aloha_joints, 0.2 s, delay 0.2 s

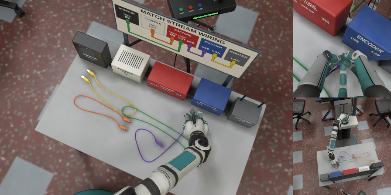R joints 28 52 81 67 35 26, 773 -230 49, 64 25 -73, -13 -90 -42, 3, tips 0 -8 141, 10 -4 142, 5 6 140, -4 12 143, -12 -7 143. Torso joints 664. Base. Camera 388 -180 1403, 27 13 -95, 43 -91 0
[0.488, 0.901, 1.419, 1.163, 0.603, 0.448, 0.02, 0.000, -0.008, 0.141, 0.010, -0.004, 0.142, 0.005, 0.006, 0.140, -0.004, 0.012, 0.143, -0.012, -0.007, 0.143, 0.664, 0.000, 0.000, 0.000]

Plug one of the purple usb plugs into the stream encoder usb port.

[0.446, 0.901, 1.438, 1.046, 0.476, 0.367, 0.00, 0.000, -0.003, 0.138, -0.002, 0.001, 0.133, -0.002, -0.001, 0.134, 0.002, -0.002, 0.133, 0.001, 0.001, 0.133, 0.664, 0.000, 0.000, 0.000]
